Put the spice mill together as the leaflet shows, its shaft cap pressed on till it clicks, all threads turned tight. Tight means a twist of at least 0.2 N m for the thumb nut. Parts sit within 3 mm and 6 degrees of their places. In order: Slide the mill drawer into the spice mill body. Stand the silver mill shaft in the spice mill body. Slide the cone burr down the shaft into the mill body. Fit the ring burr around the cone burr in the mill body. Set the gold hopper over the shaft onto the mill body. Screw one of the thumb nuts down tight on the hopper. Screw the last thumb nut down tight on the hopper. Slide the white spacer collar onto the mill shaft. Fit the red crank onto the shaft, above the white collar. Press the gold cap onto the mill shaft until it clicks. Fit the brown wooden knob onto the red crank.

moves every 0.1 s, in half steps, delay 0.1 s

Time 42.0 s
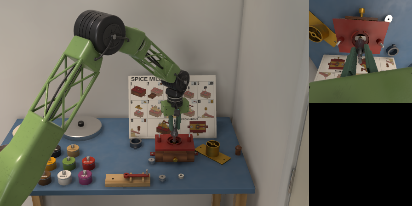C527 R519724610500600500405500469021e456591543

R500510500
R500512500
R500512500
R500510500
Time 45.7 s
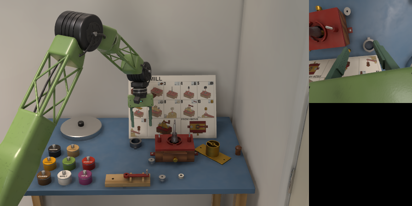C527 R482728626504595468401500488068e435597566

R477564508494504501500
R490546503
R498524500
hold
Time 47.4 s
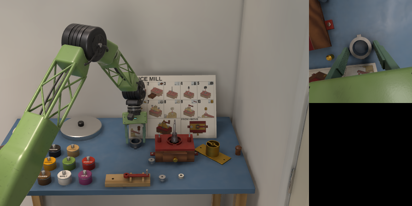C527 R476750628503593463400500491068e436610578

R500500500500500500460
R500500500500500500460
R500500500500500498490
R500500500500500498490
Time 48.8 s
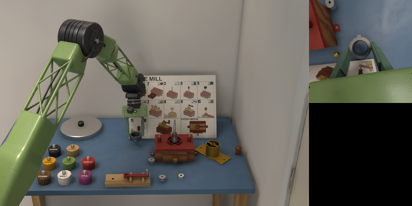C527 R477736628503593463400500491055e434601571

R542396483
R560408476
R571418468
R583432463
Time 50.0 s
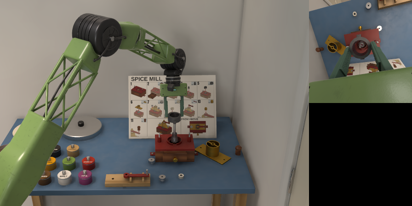C527 R519708610503593463400500492055e453596553

R498550500
R498524500
hold
hold
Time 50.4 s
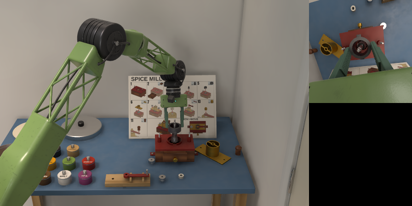C527 R519720610503593463400500492055e455600557

R500498500
R500504500
R500522500500498500500
R500542500
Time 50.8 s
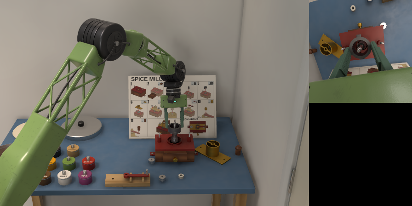C527 R519720610503593463400500492055e455601557

R500548500
R500542500
R500524500
hold
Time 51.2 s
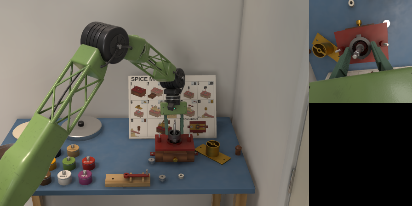C527 R519729610504593463400500491055e457604559

hold
hold
hold
R500502500
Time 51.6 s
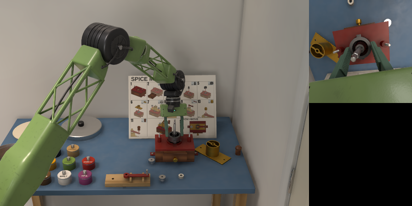C527 R519730609504593463400500491055e458605560

R500506500
R500510500
R500508500
R500508502
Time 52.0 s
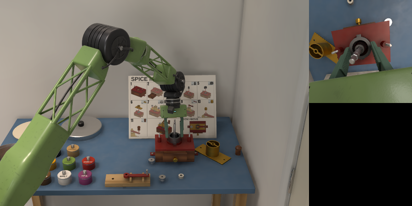C527 R519732609504593463400500491055e458606560

R500508502
hold
hold
R500500498500500500511
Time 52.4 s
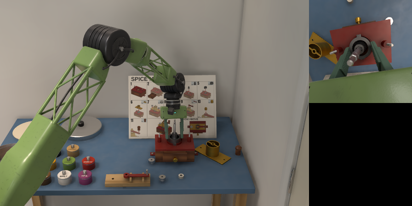C527 R519733610503593463400500491054e458607561

hold
hold
hold
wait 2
R500474500500500500509
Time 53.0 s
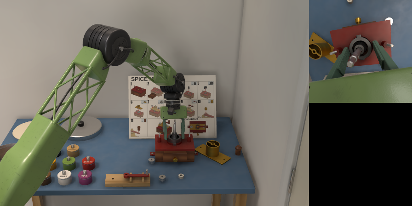C527 R519733609503593463400500491066e458606561

R500442500
R500412500
R502404500
R510400501502500500500
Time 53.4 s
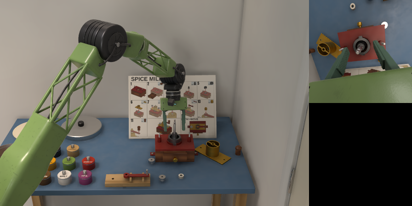C527 R519720610503593463400500491073e456602557

R524408499506500501500
R558442498514500503500
R590478497522500502500
R604506497526500501500
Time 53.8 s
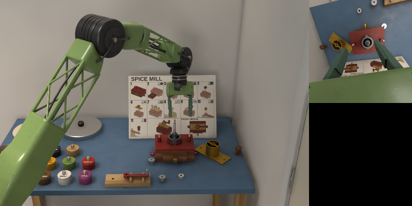C527 R528704609503595470400500491075e455596551

R604516497528500501500
R600532499526500501500
R594548498524500501500
R578570500522500502500
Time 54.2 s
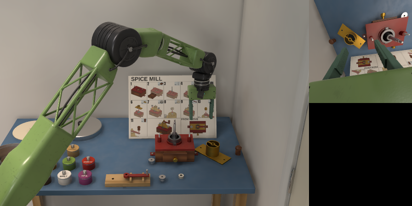C527 R552710609501600490400500491075e472603544

R562582499518500500500
R540592500512500501500
R522588500
R510570501
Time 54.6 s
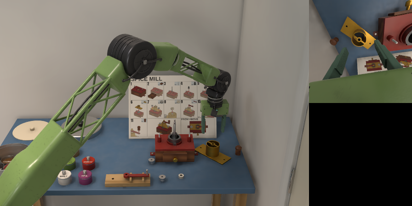C527 R561726609500600499400500491075e480610543

R502548502
R500524500
hold
R498500500
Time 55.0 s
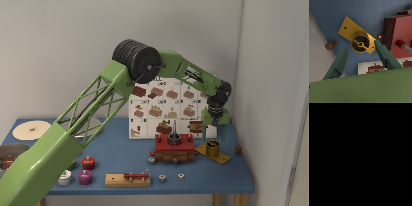C527 R562735609500600500400500491075e484616545

hold
hold
hold
R500518502
R502536502
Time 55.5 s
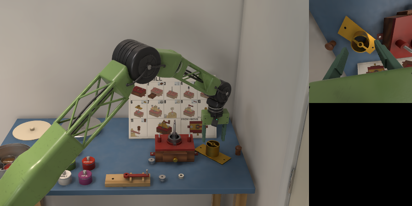C527 R562735609500600500400500491075e483615545

R502546502
R500542500502500500500
R500534500
R500524502
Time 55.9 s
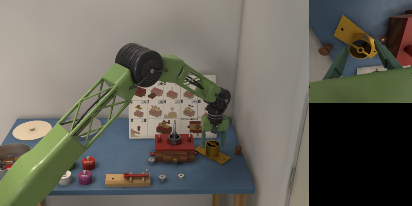C527 R562745609500600500400500491075e486620547

R500512502
R500504500
hold
hold
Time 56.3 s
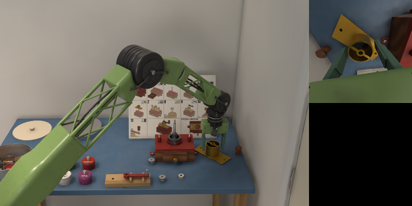C527 R562746609500600500400500491075e486621548

R500500500500500500460
R500500500500500500460
R500500500500500500460
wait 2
R500500500500500500460
R500500500500500500460
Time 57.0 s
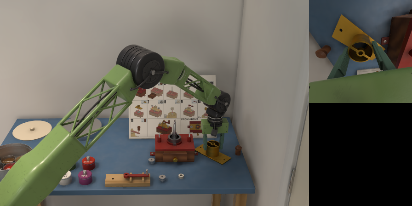C527 R562746609500600500400500491060e486621548

R500500500500500500490
R500500500500500500490
R500500500500500500490
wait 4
R500470500
R500438500
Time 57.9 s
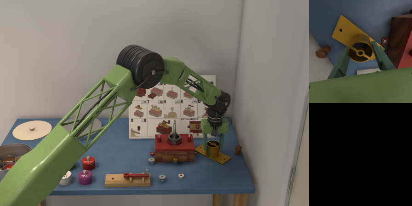C527 R562746609500600500400500491059e486621548

R500402500
R500386500
R498382500
R494382501500496500500
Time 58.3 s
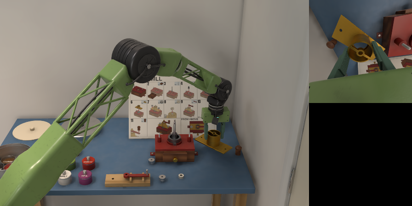C527 R562729609500600500400500491059e482613544

R480388502500490500500
R464394502500480500500
R438410503500468500500
R418432503500456500500
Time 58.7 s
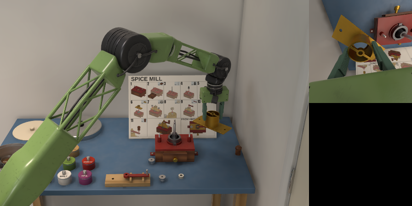C527 R558706609500600500401500483059e475602540

R400458503500446500500
R392482503500442500500
R388500504500440500500
R392508503500442500500
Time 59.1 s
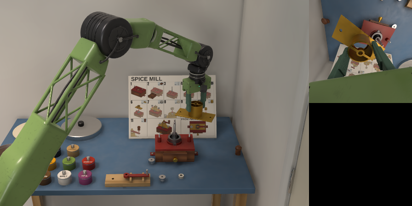C527 R538697610500600500415500448059e460589537

R418528501500456500500
R448550501498472500500
R478554500498486502500
R492542501
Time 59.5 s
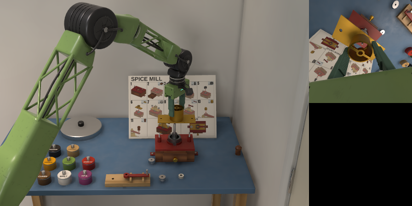C527 R520703610500600500436500423059e451583537

R500522498
hold
R500496500
hold
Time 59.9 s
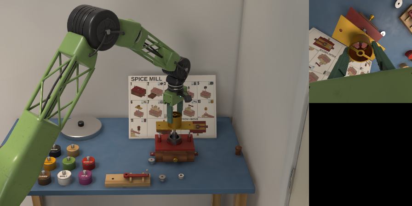C527 R519709610500600500438500422059e452585539

R500500500
R500514500
R500528500500502500500
R500534500
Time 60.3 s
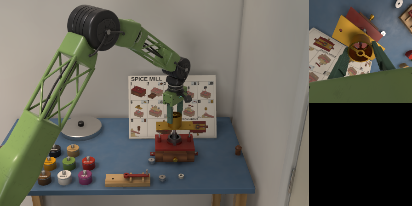C527 R519711610500600500438500422059e452586539

R500528500
R500516500
hold
hold
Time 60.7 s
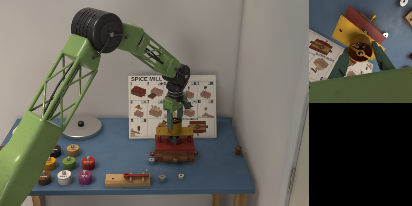C527 R519717610500600500437500422059e454588541

hold
R500498500
R500502500
R500506500
R500508500
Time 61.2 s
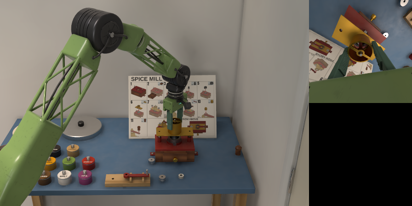C527 R519718610500600500437500422059e455589542

R500508500
R500508500
R500508500
R500508500
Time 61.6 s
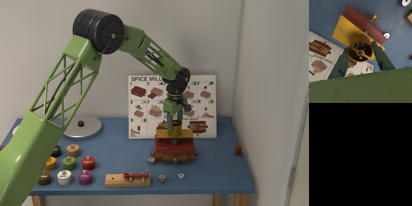C527 R519720610500600500437500422059e455589542

R498508500
R498508498
R500506498
R500502500
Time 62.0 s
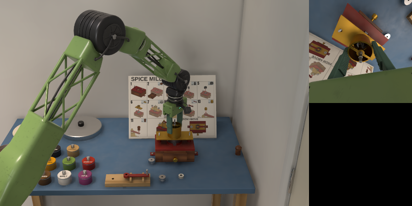C527 R519723610500600500437500422059e456590543

hold
R500496500
hold
hold
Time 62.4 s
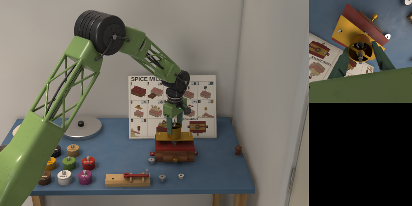C527 R519723610500600500437500422059e456591543

hold
hold
hold
R500500500500500500510
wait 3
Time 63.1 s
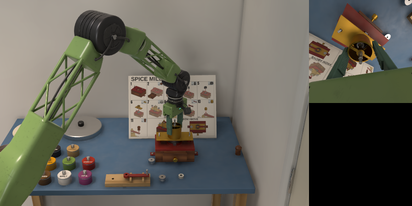C527 R519723610500600500437500422069e456591543

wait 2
R500470500
R498438500
R491412495502494500500
R483414490500484500500
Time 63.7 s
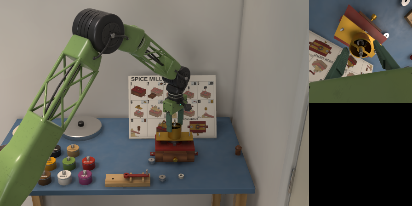C527 R519717610500600500437500422070e454588541

R461442474500462500500
R440484462500440500500
R431518453500430500500
R431536453500430500500
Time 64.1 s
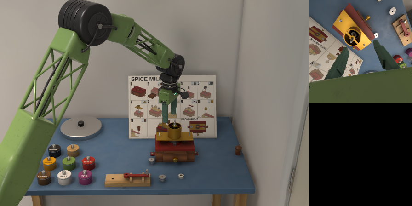C527 R511705605500600500460500408070e446579534

R435560459500436500500
R444582466500446500500
R459598474498460500500
R474604483498474500500
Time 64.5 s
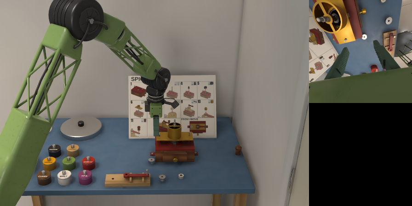C527 R498717596500600501506501400070e441576532

R485604490500486500500
R493596495500494500500
R498574498500498500500
R500552500
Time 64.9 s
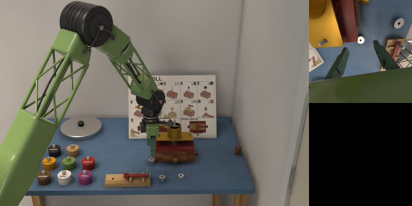C527 R494739594500600500519500402070e448584541

R500526500
hold
hold
hold
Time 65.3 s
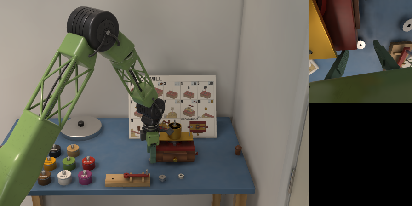C527 R494746594500600500519500402070e450588544

hold
R500520500500500500469
R500538500
R500542500
R500528500
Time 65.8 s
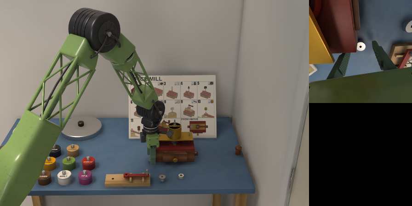C527 R494751594500600500519500402050e453591547

R500514498
hold
R500500500
hold
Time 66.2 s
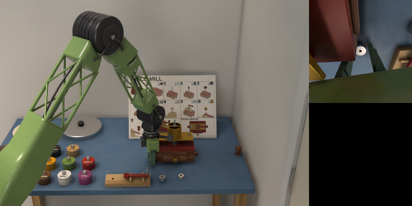C527 R494754594500600500519500402039e454592547

hold
hold
R500500500500500500462
hold
hold
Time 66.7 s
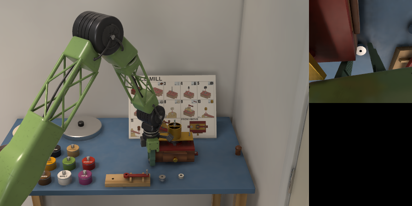C527 R494754594500600500519500402038e454592548

hold
hold
hold
hold
